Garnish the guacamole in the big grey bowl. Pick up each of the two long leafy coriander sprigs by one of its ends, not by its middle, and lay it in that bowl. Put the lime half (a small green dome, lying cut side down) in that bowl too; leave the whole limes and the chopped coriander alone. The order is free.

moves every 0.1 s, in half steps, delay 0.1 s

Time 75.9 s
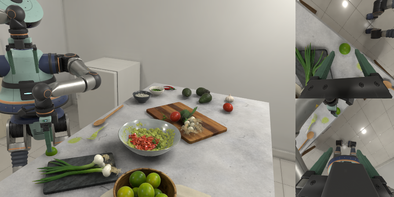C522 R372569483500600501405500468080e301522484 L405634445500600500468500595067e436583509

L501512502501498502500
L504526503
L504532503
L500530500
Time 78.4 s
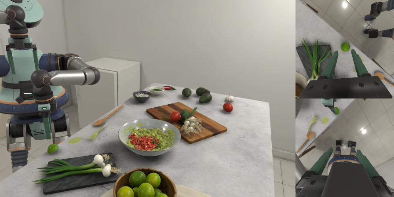C522 R372569483500600501405500469080e301522484 L405617445500600501467499594036e435574508

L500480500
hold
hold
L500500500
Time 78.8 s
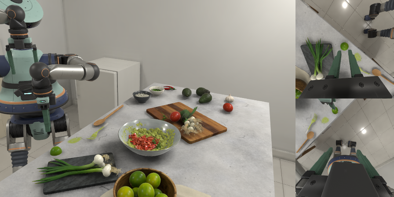C522 R372569483500600501405500469080e301522484 L405614446500600501467499595013e435571508

hold
L500500500500500500540
L502506499498496501540
L503514501496490502540
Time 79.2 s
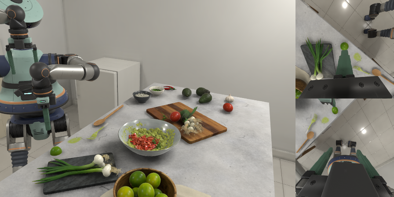C522 R372569483500600501405500468080e301522484 L405614446500600501467499594004e435572508

L505522502495482504540
L507528501496476506540
L507536501494472507540
L510540502493470508533
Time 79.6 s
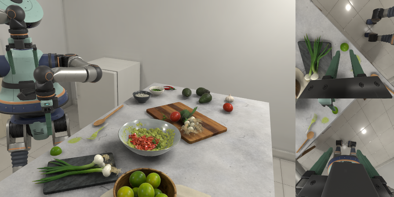C522 R372569483500600501405500468080e301522484 L406619446497600497453501589040e439576511

L510542502494468510500
L510542502494466510500
L510538502495470509500
L507530501495476509500
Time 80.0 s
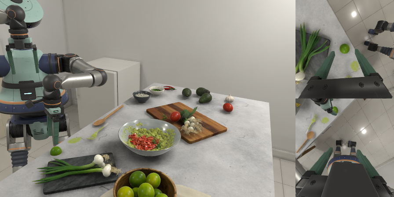C522 R372569483500600501405500468080e301522484 L409628446492599490433502575068e444582516

L504522500496482506500
L503514501497488504500
L503508501
hold
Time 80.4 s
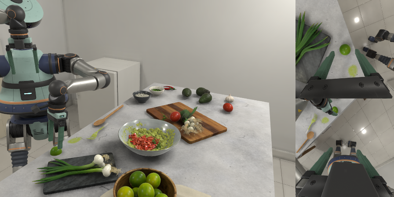C522 R372569483500600501405500469080e301522484 L409633446489598487425500566068e446584518

hold
hold
L498514501
L498528501
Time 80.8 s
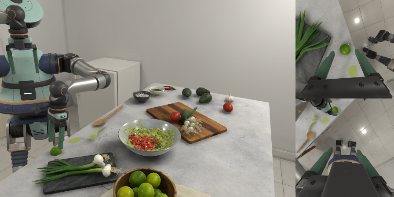C522 R372569483500600501405500469080e301522484 L410633446489598487425500566068e446585518

L499534503503500501500
L500532500
L500526500500500500500
L500514500
